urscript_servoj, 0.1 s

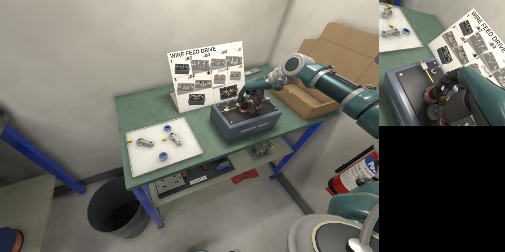R joints 64 81 -63 81 107 -59 -37, 532 -455 1001, 0 1 -100, 86 51 0, 28, tips 15 26 125, 25 74 126, 6 65 124, -10 40 66, -21 39 60. Torso joints 722. Camera 127 -32 1442, 63 -24 -74, -36 -93 0
servoj([1.1145, 1.4098, -1.1053, 1.4196, 1.8725, -1.0342, -0.6417])
rq_move(179)
set_thumb([0.015, 0.026, 0.125])
set_index([0.025, 0.074, 0.126])
set_middle([0.006, 0.065, 0.124])
set_ring([-0.010, 0.040, 0.066])
set_little([-0.021, 0.039, 0.060])
set_torso([0.722])

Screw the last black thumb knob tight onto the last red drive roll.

servoj([1.1924, 1.3482, -1.1705, 1.3837, 1.8324, -1.0366, -0.6032])
rq_move(192)
set_thumb([0.014, 0.027, 0.124])
set_index([0.023, 0.065, 0.125])
set_middle([0.006, 0.063, 0.124])
set_ring([-0.010, 0.040, 0.067])
set_little([-0.021, 0.039, 0.059])
